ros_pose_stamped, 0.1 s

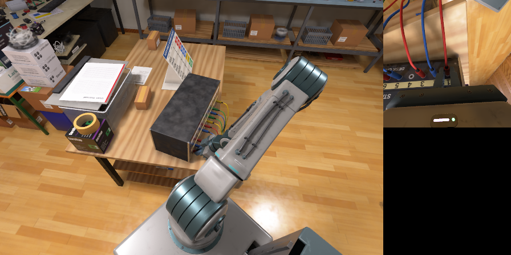R 299 -259 810, 55 24 -80, -40 92 0, 13. Base. Head -44 52. Camera -22 98 1614, 44 -43 -79, -70 -72 0
pose: {position: {x: 0.2994, y: -0.2593, z: 0.8105}, orientation: {x: -0.193, y: 0.928, z: 0.064, w: 0.311}}
gripper: {position: 0.0125}
base: {forward: 0.0000, left: 0.0000, turn_left: 0.000}
head: {pan: -0.771, tilt: 0.905}

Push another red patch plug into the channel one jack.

pose: {position: {x: 0.2988, y: -0.2591, z: 0.8103}, orientation: {x: -0.193, y: 0.926, z: 0.065, w: 0.317}}
gripper: {position: 0.0000}
